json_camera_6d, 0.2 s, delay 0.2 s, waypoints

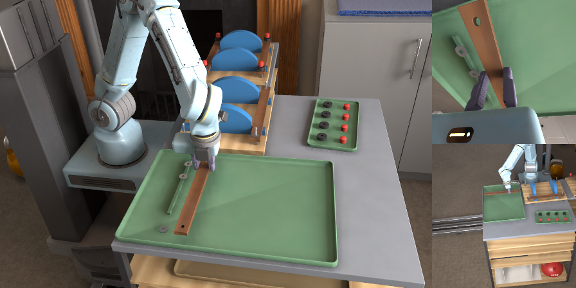R -16 53 975, 8 73 68, 98 8 -20, 27. Base. Camera 654, -6 -81 -58
{"arm": {"position": [-0.016, 0.053, 0.975], "rotation": [0.196, -0.683, 0.704, 0.977, 0.076, -0.199], "gripper": 0.027}, "base": [0.000, 0.000, 0.000]}

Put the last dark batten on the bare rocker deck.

{"arm": {"position": [-0.020, 0.009, 0.963], "rotation": [0.196, -0.676, 0.710, 0.977, 0.072, -0.202], "gripper": 0.000}, "base": [0.000, 0.000, 0.000]}
